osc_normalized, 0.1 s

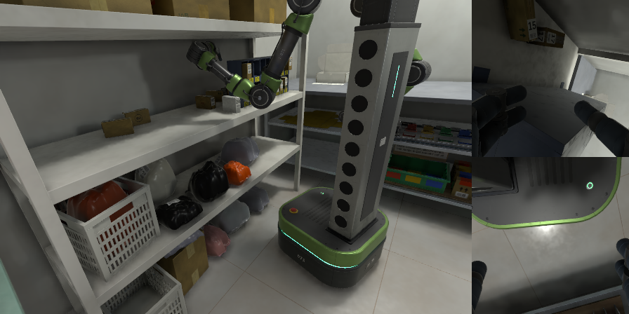R 32 -219 525, 0 0 -100, 100 0 0, 126, tips 0 -75 146, 12 74 147, -12 74 147. L 566 289 1044, 44 -71 -55, 32 -45 83, 48, tips 0 33 145, 12 -32 147, -12 -31 147. Base. Camera -560 1020 1114, 74 -53 -41, -60 -80 -6

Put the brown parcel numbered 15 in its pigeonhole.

[0.000, 0.000, 0.000, 0.000, 0.000, 0.000, -1.00, 0.000, 0.000, 0.000, 0.000, 0.000, 0.000, 0.000, 0.000, 0.000, 0.105, -0.029, -0.066, 0.062, 0.056, 0.031, 0.24, 0.000, 0.000, 0.000, 0.000, 0.000, 0.000, 0.000, 0.000, 0.000, 0.000, 0.000, 0.000]
